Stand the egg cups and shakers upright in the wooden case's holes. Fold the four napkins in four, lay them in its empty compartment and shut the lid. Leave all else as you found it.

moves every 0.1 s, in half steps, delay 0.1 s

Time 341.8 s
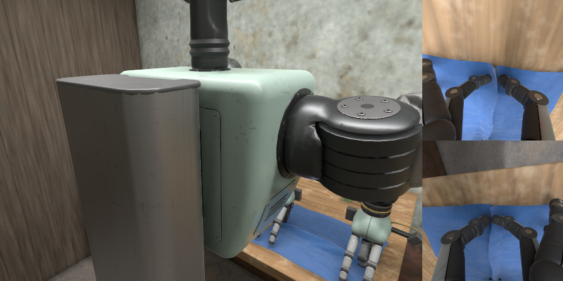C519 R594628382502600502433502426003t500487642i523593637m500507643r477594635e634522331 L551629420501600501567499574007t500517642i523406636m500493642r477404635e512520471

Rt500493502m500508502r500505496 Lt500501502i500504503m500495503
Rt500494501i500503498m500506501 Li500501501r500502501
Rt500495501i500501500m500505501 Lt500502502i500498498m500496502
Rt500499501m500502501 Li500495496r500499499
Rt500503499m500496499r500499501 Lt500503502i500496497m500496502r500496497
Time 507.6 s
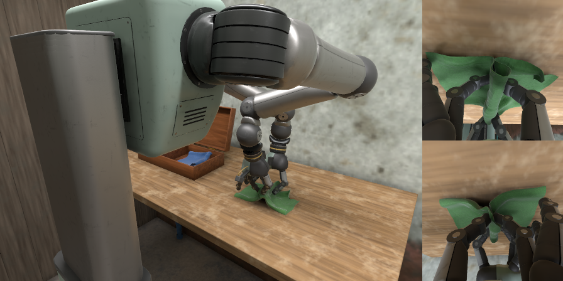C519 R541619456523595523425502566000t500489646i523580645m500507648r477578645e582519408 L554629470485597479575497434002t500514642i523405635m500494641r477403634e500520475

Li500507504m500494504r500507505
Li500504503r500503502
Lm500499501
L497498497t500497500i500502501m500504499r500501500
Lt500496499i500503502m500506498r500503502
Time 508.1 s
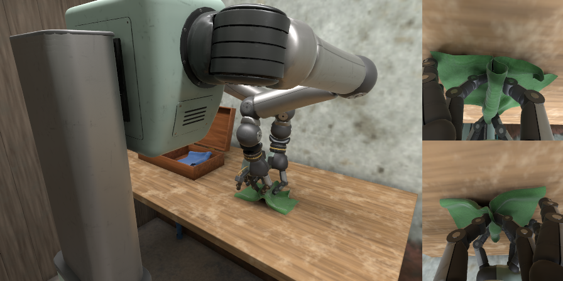C519 R541619456523595523425502566000t500489646i523580645m500507648r477578645e582519408 L554628470485597479575497434009t500515643i523410639m500488645r477409638e500520475

L497498500t500493498i500503502m500510496r500505503
Li500506503m500507497r500507504
Lt500490496i500503502m500513494r500504502
Lt500484493i500503502m500522488r500504502
Li500505502r500504502
Li500503502m500523488r500504502
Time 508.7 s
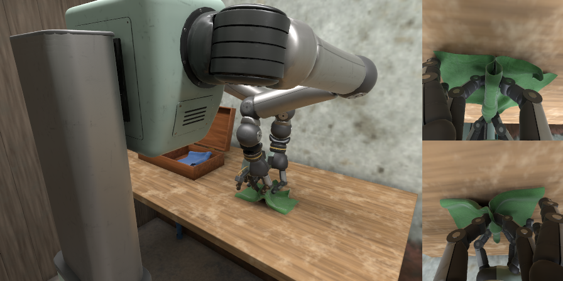C519 R541619456523595523425502566000t500489646i523580645m500507648r477578645e582519408 L554628470485597479575498434000t500510643i523414641m500492644r477417643e500520475

Lt500484492i500504502m500523487r500504502
Li500505503m500524487r500503501
Li500504502
hold
Lr500501500
Li500504502
L499498498
R497496500 L499492498
R497492500 L497484497i500504502
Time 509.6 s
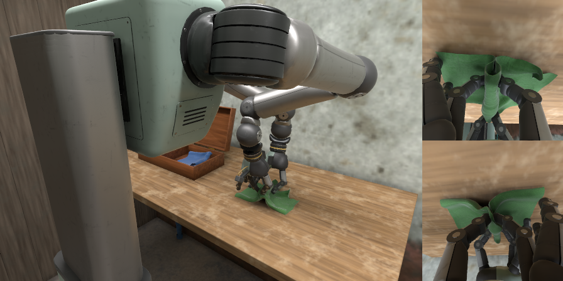C519 R541619456523595523425502566000t500489646i523580645m500507648r477578645e582519408 L554628470485597480575498434000t500510643i523416642m500493644r477423645e500519475

R499486498e498480507 L497476500i500504502
R499482498e498470510 L497468500
R497480500e498470510 L497462500
R497480500e498468510 L496460498i500502500
R499482498e497472508 L497462500
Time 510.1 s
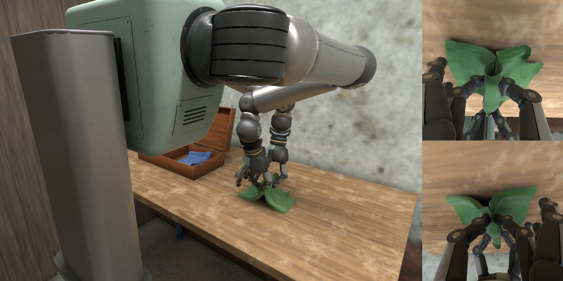C519 R541615456523595523425502566000t500489646i523580645m500507648r477578645e582514410 L554620470485597479575497434000t500510643i523421645m500493644r477423645e499514479

R499486498e495478507 L499466498i500501500
R499490498e498476507 L499472498498500501500
R499492498e497480505 L497484500
hold
L496498498
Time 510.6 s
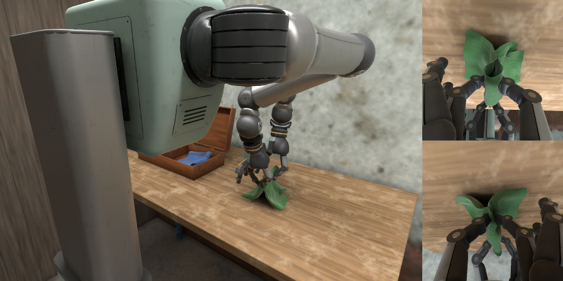C519 R541612456523595523425502566000t500489646i523580645m500507648r477578645e581507412 L554613470485597479575497434000t500510643i523422645m500493644r477423645e498509481

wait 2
L499498498
hold
R499496498 L499496498
R499490498 L497488500
R497478500 L497476500
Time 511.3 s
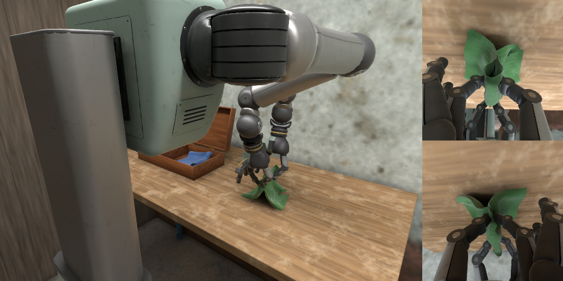C519 R541611455523595523425502566000t500489646i523580645m500507648r477578645e581506412 L554613470485596479575497434000t500510643i523422645m500493644r477423645e498509481

R497462500e503468503 L497462500
R498450501e494442508 L497450497
R499444498e492438507 L497442497
R499444498e494442500 L496442498
R499448498e493442498 L496448498
